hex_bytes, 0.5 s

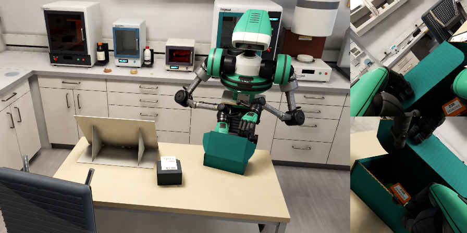R 297 917 1470, -3 97 -22, -14 -22 -96, 0, tips 16 42 123, 21 55 126, 4 52 125, -14 48 122, -28 49 110. L 378 806 1414, -22 90 -37, 47 43 77, 27, tips 15 -25 124, 21 -68 125, 4 -65 125, -12 -69 122, -28 -71 109. Base. Camera 1818, 1 45 89, 100 -3 0

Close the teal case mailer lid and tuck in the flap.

7F97FE80C800800800FF98008008008008008008008008008008008008008008008066E36208008008008967FF8588007FB78C7FC7FF7648018007A68008017A1800800800800
